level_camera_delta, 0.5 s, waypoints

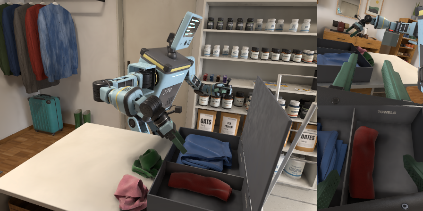R 115 446 742, 65 73 -19, -7 -19 -98, 102. L 444 403 1431, -60 -14 -79, -80 -1 60, 40. Base. Camera 1467, 1 35 94, 100 -4 0

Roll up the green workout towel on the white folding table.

R463487525512524474500 L500500500 B500500500
